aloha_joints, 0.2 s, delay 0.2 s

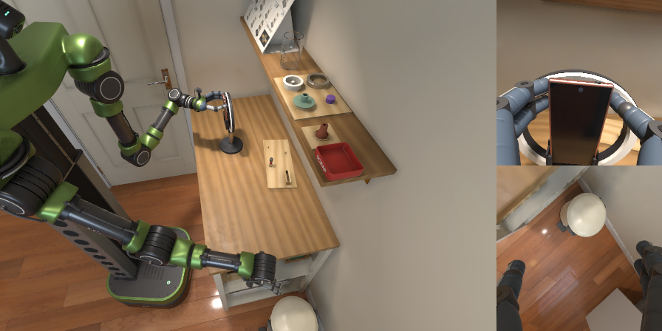R joints 6 40 50 8 -111 12, 691 -275 865, 30 -4 -95, 90 -31 29, 126, tips 0 -75 146, 12 74 147, -12 74 147. L joints 61 -5 122 88 -86 27, 477 499 1151, 97 26 0, 26 -97 0, 65, tips 0 42 145, 12 -40 146, -12 -40 146. Torso joints 665. Base. Camera 639 -552 1917, -2 64 -77, 100 5 1
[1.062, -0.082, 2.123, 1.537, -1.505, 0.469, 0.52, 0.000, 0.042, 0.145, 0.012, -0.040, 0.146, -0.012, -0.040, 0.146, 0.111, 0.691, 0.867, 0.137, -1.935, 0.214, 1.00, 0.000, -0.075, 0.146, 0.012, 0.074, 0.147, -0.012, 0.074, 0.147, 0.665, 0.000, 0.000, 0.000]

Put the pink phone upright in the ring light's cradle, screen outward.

[1.065, -0.092, 2.097, 1.541, -1.506, 0.432, 0.40, 0.000, 0.019, 0.142, 0.012, -0.022, 0.143, -0.012, -0.021, 0.143, 0.111, 0.690, 0.868, 0.137, -1.935, 0.213, 1.00, 0.000, -0.075, 0.146, 0.012, 0.074, 0.147, -0.012, 0.074, 0.147, 0.665, 0.000, 0.000, 0.000]
